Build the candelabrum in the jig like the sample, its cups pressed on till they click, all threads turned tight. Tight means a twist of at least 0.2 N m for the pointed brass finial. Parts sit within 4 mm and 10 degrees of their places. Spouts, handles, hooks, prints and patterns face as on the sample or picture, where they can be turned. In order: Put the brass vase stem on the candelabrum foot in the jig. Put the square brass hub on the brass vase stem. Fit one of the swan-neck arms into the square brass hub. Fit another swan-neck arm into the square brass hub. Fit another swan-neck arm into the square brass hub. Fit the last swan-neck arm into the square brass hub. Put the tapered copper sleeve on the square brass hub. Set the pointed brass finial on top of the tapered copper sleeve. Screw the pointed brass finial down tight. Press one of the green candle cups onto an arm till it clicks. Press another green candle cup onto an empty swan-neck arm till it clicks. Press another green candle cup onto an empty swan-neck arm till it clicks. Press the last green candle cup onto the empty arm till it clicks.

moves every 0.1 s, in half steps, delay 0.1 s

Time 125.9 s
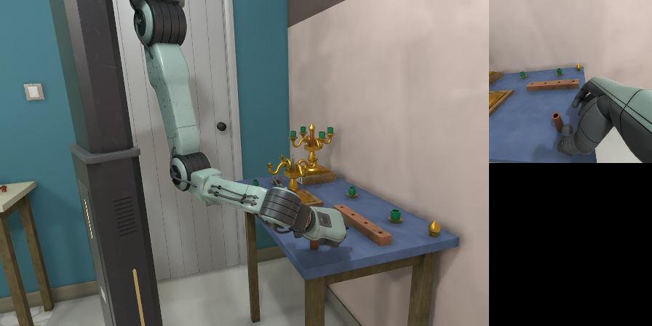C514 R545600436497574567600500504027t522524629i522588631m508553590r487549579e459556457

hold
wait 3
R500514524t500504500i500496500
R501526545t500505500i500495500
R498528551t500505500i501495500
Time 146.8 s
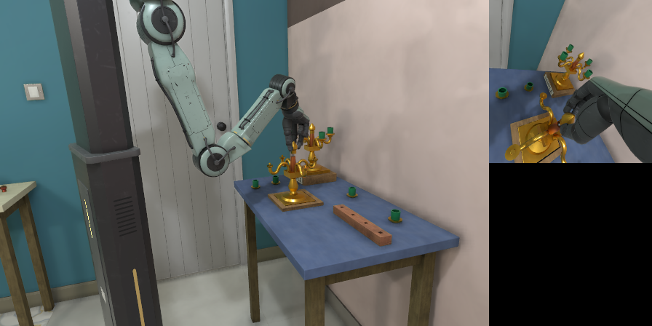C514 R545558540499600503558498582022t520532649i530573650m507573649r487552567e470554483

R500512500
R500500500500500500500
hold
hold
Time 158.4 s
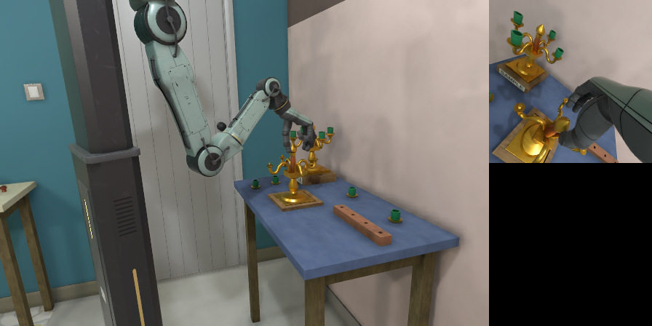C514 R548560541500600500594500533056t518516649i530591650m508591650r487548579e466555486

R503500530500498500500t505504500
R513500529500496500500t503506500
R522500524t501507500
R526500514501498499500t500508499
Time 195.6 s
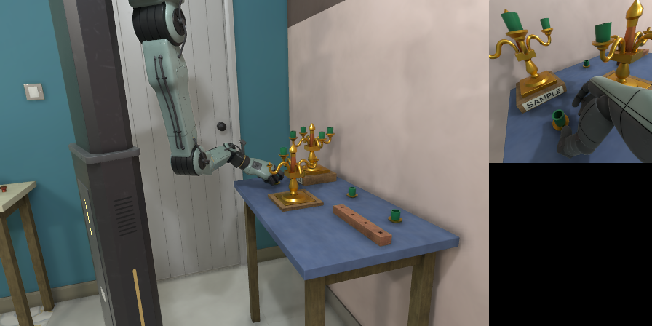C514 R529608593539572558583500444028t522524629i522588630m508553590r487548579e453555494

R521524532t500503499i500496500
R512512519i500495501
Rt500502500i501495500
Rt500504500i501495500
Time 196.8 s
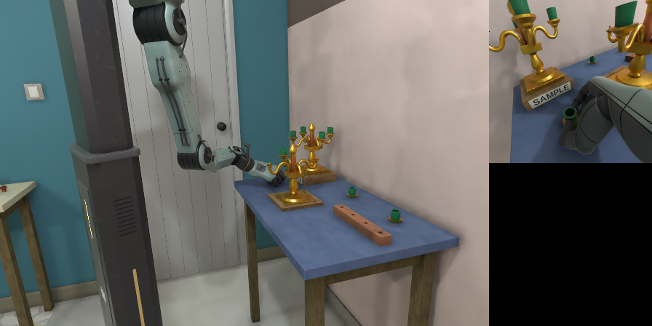C514 R532612597539571558583501444012t523533628i524576630m508553588r487549578e455554499

Rt502522490i504478487m500500496r500500497
Ri503477487m500500496r500500497
Rm500500496r500500497
R500498500m500500496r500501497
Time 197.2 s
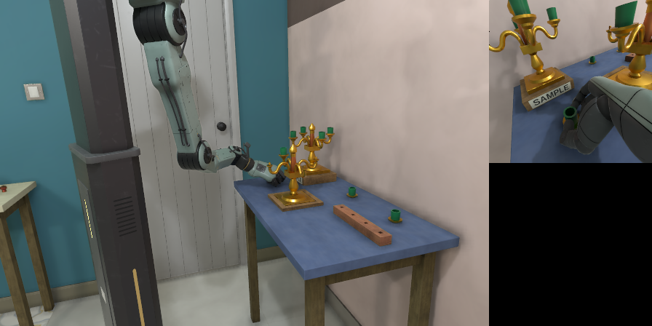C514 R532611597539571558583501444011t522534629i523576631m508552582r487548573e455554499

R499482499m500500496r500501497
R494460497500496500500
R485438492497490500500m500501497r500501497
R477424486496484501500
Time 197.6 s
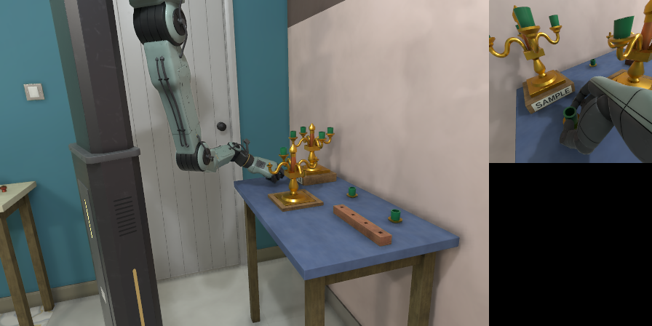C514 R531603596536572559585500447011t522534629i523576631m508552578r487550570e454555495

R470416485496478501500
R468412480497476500500m500501499r500502499
R467412476497474500500
R466412472496470501500
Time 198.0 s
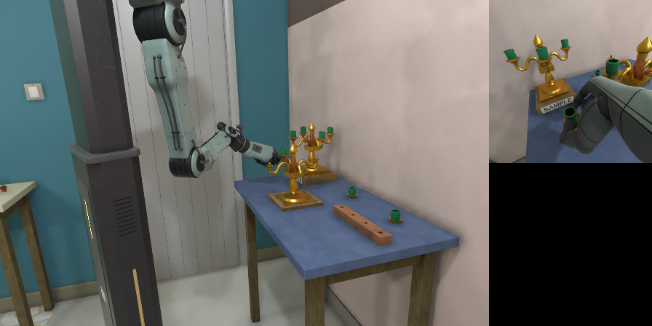C514 R523584592525574562593499463012t522534629i523576631m508554576r487552568e450557484

R466410466497468500500
R469412461497468500500
R475414452497468500500
R481418447500466500500
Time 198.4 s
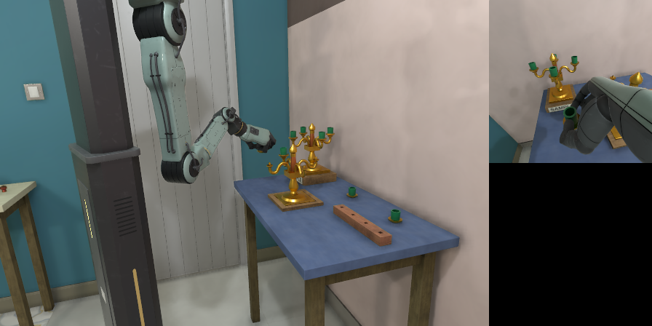C514 R516567584511576564599499484012t522534629i523576631m508554576r487552568e447558477

R490428439500466500500
R497438432501468499500
R504454431503470500500
R508468435503474500500
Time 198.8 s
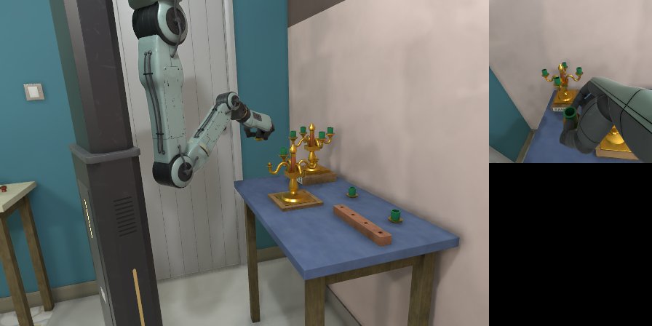C514 R514551568493575565599499512012t522534629i523576631m508554576r487552568e442558468

R511476441503476500500
R514484444501478499500
R518492446501478499500
R519498447503480500500
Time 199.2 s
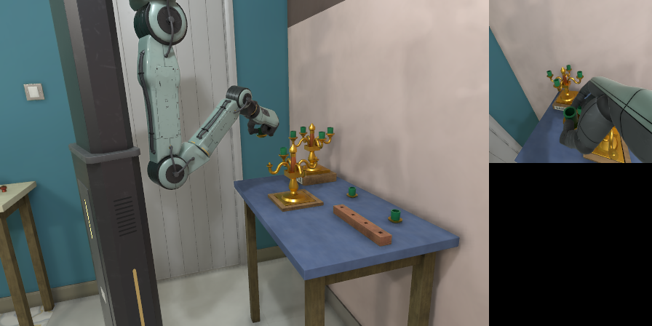C514 R516547555482574565596497529012t522534629i523576631m508554576r487552568e439558468

R521502446503480500500
R523510446501476501500
R526518443500474500500
R529526440500474500500
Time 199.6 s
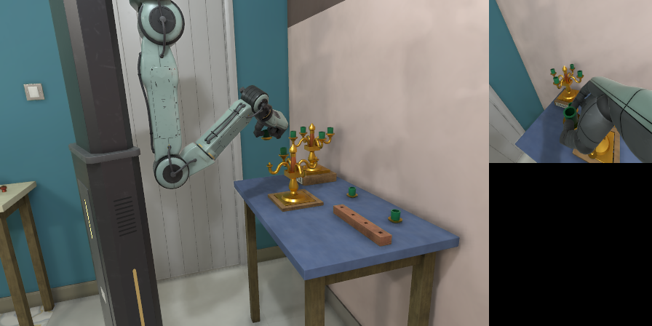C514 R520548544473573562590497543012t522534629i523576631m508554576r487552568e441558470

R534538436500470500500
R537546436500466500500
R531552445499466499500
R521552461499472499500
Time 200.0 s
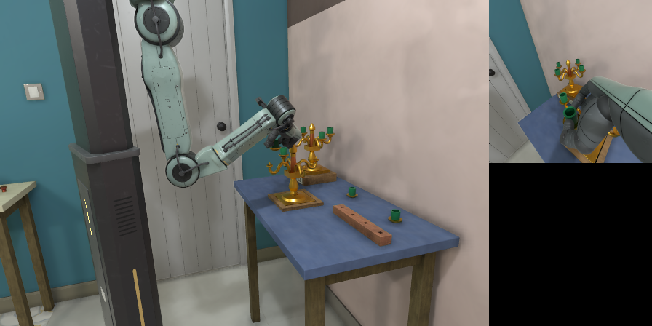C514 R527557530459573555577496563012t522534629i523576631m508554576r487552568e451558472

R505542482499480499500
R494530497499486499500
R491516505
R493506507
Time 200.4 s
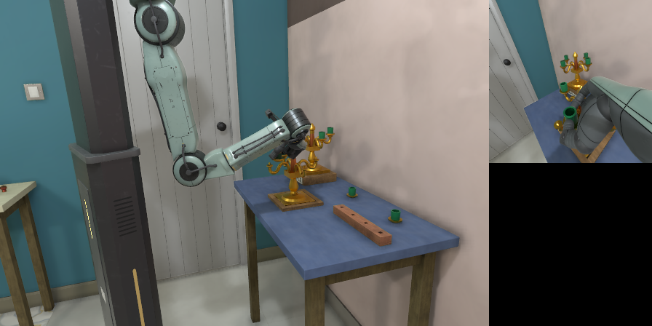C514 R528566527452573549567495574012t522534629i523576631m508554576r487552568e457557472

hold
hold
hold
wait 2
R484500512
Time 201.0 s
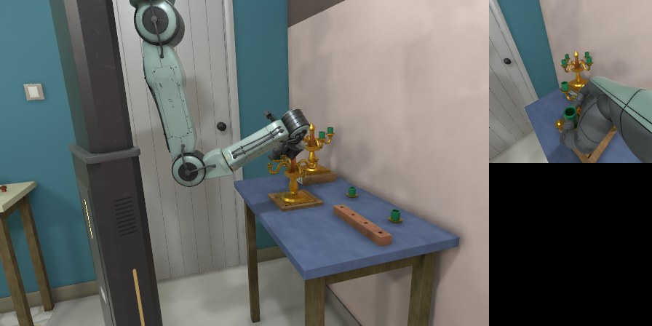C514 R527566527452573548568495574012t522534629i523576631m508554576r487552568e456558472

R468502524500498500500
R465504527
R471504524501500499500
R484504515
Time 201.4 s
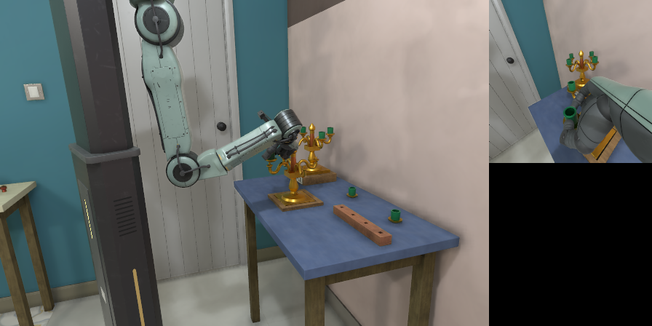C514 R521567532452574548567495574012t522534629i523576631m508554576r487552568e451558472

hold
R500500500501500501500
hold
hold
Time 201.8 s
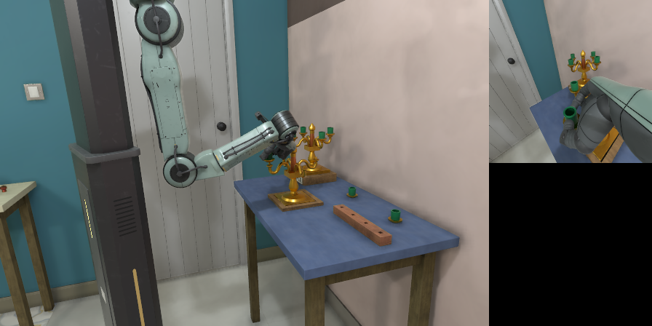C514 R520567533452573549567495574012t522534629i523576631m508554576r487552568e449558472

R500504500t502521490i505476485
R501508501
R501508501
R501510501
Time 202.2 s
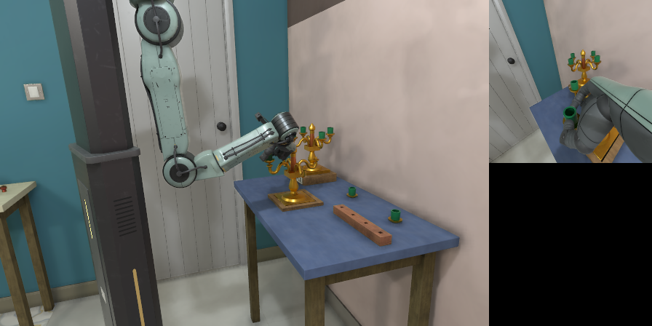C514 R520568533452573549567495574012t522534629i524576631m508554576r487552568e449558472

R501510501
R500510500
hold
hold
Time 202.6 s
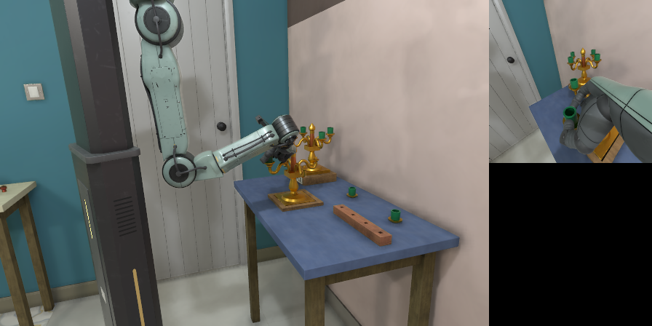C514 R520570533452573549567495574012t522534629i525576631m508554576r487552568e448558472

hold
R499504501
R499510501
R500514500
R500514500
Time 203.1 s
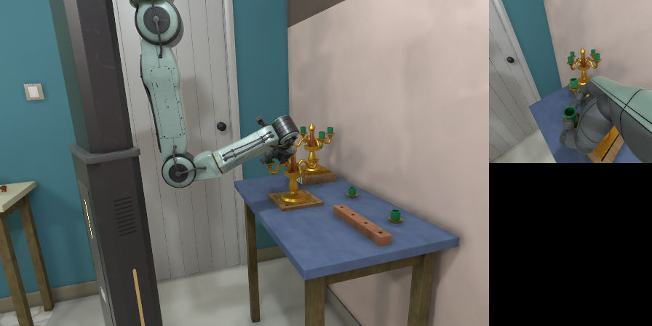C514 R520571534452573549567494574012t523534629i525576631m508554576r487552568e448558472

R500518500
R501520501
R501520501i503477487
hold
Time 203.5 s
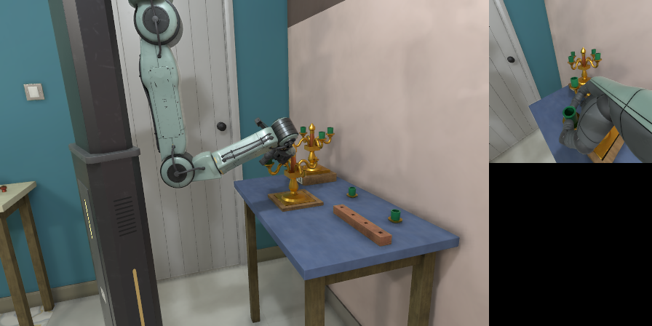C514 R519572533453573549567493574012t524534629i525576631m508554576r487552568e447558472

hold
R504512502t501517493i502482491
R504506502t500506498i500493498
Rt500499500i501500500
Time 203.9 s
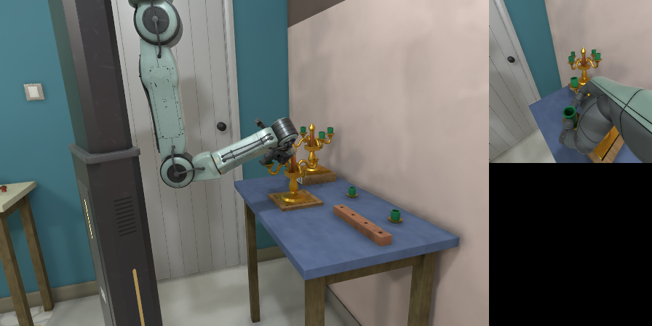C514 R519572533453573549567493574012t524534629i525576631m508554576r487552568e447558472

R501508501i501501500
Rt499499500i500501500
Rt499499500i499501500
Rt499496501i499502500
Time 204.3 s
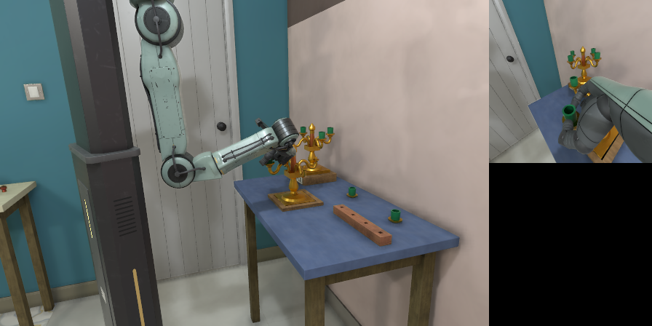C514 R520572533452573549567494574014t524533629i525578631m508554576r487552568e447558472

Rt500495500i500504500
Ri500504500
R503496497t500499500i500502500
R515476484t499497500i499505500m500499505r500498505
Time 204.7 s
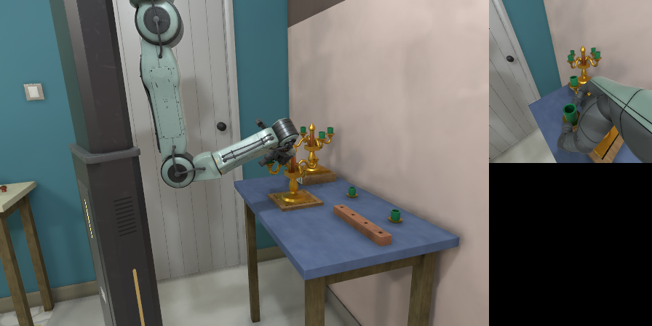C514 R520573533452573549567495574021t524528629i525582631m508554576r487552568e447558472

R528456469500502500500t498494500i498507499m500498509r500499506
R539442451499508501500t497492505i497509502m500498509r500499506
R549438441500514503500t499495504m500500507r500499506
R567454446500518503500t500498502m500501505r500498505
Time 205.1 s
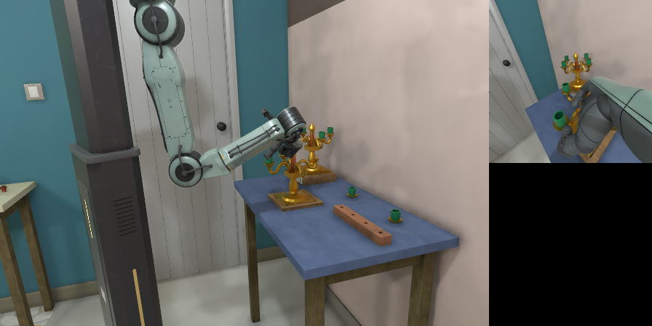C514 R527562525454573551570495571031t521521632i522590632m508552585r487551574e453558472

R584478458498522504500r500498504
R594506476498522504500t500500499
R598528491499522501500
R598540503500520500500r500500501
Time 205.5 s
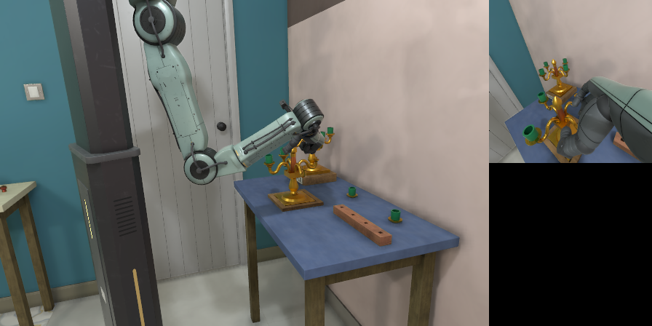C514 R546559518460572557581497559033t522520632i521592633m508553589r487548579e466556470

R595546505500520500500
R592552508500520500500
R590556509499520499500
R589560511497520500500
